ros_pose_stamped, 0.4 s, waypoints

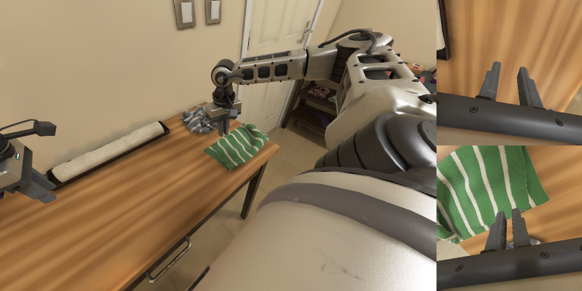R 404 -364 885, -1 0 -100, 25 97 -1, 10. L 491 116 932, -1 0 -100, -100 7 1, 26. Base. Head -43 46. Camera 99 -55 1258, 51 -48 -72, -68 -73 0
right_pose: {position: {x: 0.4042, y: -0.3642, z: 0.8853}, orientation: {x: -0.126, y: -0.992, z: 0.003, w: 0.004}}
right_gripper: {position: 0.0101}
left_pose: {position: {x: 0.4912, y: 0.1163, z: 0.9322}, orientation: {x: 0.682, y: -0.731, z: -0.002, w: 0.003}}
left_gripper: {position: 0.0262}
base: {forward: 0.0000, left: 0.0000, turn_left: 0.000}
head: {pan: -0.750, tilt: 0.798}

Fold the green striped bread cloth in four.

right_pose: {position: {x: 0.4053, y: -0.3630, z: 0.8704}, orientation: {x: -0.104, y: -0.995, z: 0.003, w: 0.004}}
left_pose: {position: {x: 0.4914, y: 0.1162, z: 0.9321}, orientation: {x: 0.682, y: -0.731, z: -0.002, w: 0.003}}
head: {pan: -0.748, tilt: 0.798}
